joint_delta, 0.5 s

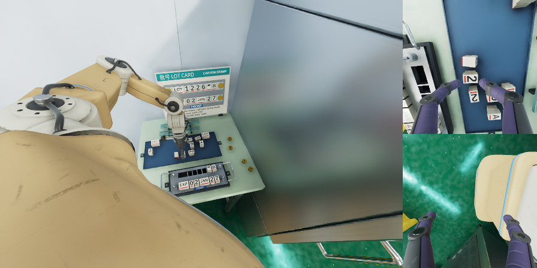R joints 9 20 -124 44 4 -22 30, -3 -303 597, 0 0 -100, 0 100 0, 126, tips 0 -74 146, 0 74 147. L joints 73 61 -110 107 -59 -17 3, 284 391 905, 0 0 -100, 64 77 0, 35, tips 0 26 146, 0 -26 146. Torso joints 658. Base. Head 43 50. Camera 69 54 1523, 46 44 -77, 68 -73 0

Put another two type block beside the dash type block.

Rt500500500i500500500 L483496497483521496484501t500499500i500500500 B500500500
